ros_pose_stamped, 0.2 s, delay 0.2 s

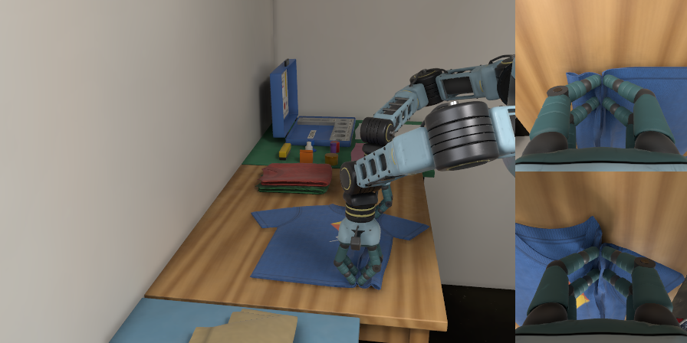R 407 -156 15, 0 0 -100, -100 6 0, 0, tips 18 -10 129, 19 7 128, -19 8 128, -19 -8 129. L 430 194 15, 0 0 -100, 100 -6 0, 0, tips 19 9 129, 19 -7 128, -19 -9 129, -19 8 129. Base. Camera 397 1295 624, 20 -92 -33, -98 -21 -3
right_pose: {position: {x: 0.4068, y: -0.1562, z: 0.0146}, orientation: {x: -0.684, y: 0.729, z: 0.000, w: 0.003}}
right_gripper: {position: 0.0002}
right_thumb: {thumb_x: 0.0181, thumb_y: -0.0096, thumb_z: 0.1286}
right_index: {index_x: 0.0186, index_y: 0.0068, index_z: 0.1280}
right_middle: {middle_x: -0.0186, middle_y: 0.0080, middle_z: 0.1284}
right_ring: {ring_x: -0.0186, ring_y: -0.0079, ring_z: 0.1285}
left_pose: {position: {x: 0.4299, y: 0.1940, z: 0.0151}, orientation: {x: 0.729, y: 0.684, z: -0.003, w: 0.000}}
left_gripper: {position: 0.0000}
left_thumb: {thumb_x: 0.0187, thumb_y: 0.0093, thumb_z: 0.1289}
left_index: {index_x: 0.0186, index_y: -0.0069, index_z: 0.1283}
left_middle: {middle_x: -0.0186, middle_y: -0.0090, middle_z: 0.1293}
left_ring: {ring_x: -0.0186, ring_y: 0.0084, ring_z: 0.1288}
base: {forward: 0.0000, left: 0.0000, turn_left: 0.000}

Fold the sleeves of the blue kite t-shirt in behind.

right_pose: {position: {x: 0.4145, y: -0.1569, z: 0.0309}, orientation: {x: -0.684, y: 0.729, z: -0.007, w: 0.006}}
right_gripper: {position: 0.0000}
right_thumb: {thumb_x: 0.0182, thumb_y: 0.0141, thumb_z: 0.1138}
right_index: {index_x: 0.0186, index_y: -0.0260, index_z: 0.1026}
right_middle: {middle_x: -0.0186, middle_y: -0.0263, middle_z: 0.1019}
right_ring: {ring_x: -0.0186, ring_y: 0.0270, ring_z: 0.1021}
left_pose: {position: {x: 0.4373, y: 0.1944, z: 0.0311}, orientation: {x: 0.729, y: 0.684, z: 0.003, w: 0.007}}
left_thumb: {thumb_x: 0.0186, thumb_y: -0.0147, thumb_z: 0.1137}
left_index: {index_x: 0.0186, index_y: 0.0269, index_z: 0.1015}
left_middle: {middle_x: -0.0186, middle_y: 0.0279, middle_z: 0.1004}
left_ring: {ring_x: -0.0186, ring_y: -0.0273, ring_z: 0.1009}
